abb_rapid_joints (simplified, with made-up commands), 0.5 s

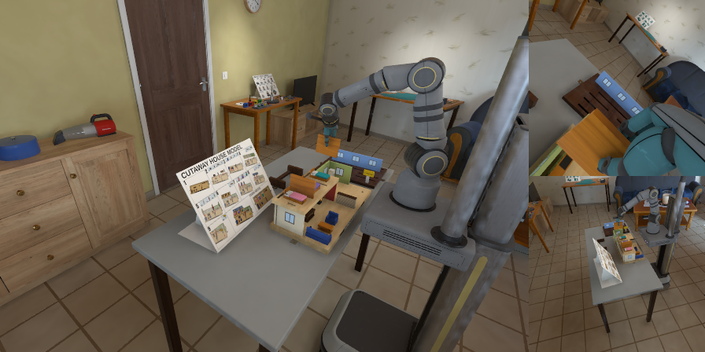R joints -32 8 -31 113 -36 65 111, 429 -89 244, 5 1 -100, -3 -100 -1, 3, tips 13 29 104, 20 45 106, 5 46 105. Torso joints 575. Base. Camera 33 959 637, 51 -73 -46, -81 -58 2
MoveAbsJ [-31.9,7.6,-31.1,113.1,-36.4,64.6,111.0], v10, fine, tool0;
g_MoveTo 3.4;
Set_thumb [13.1,29.4,104.4];
Set_index [20.3,45.0,105.9];
Set_middle [5.4,45.6,104.9];
Set_torso [575.2];
Set_base [0.0,0.0,0.0];

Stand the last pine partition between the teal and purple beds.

MoveAbsJ [-42.9,12.0,-21.0,114.8,-31.8,70.0,130.8], v300, fine, tool0;
g_MoveTo 0.0;
Set_thumb [15.4,41.4,100.4];
Set_index [18.6,38.0,103.3];
Set_middle [4.8,40.0,102.1];
Set_base [0.0,-0.1,0.0];
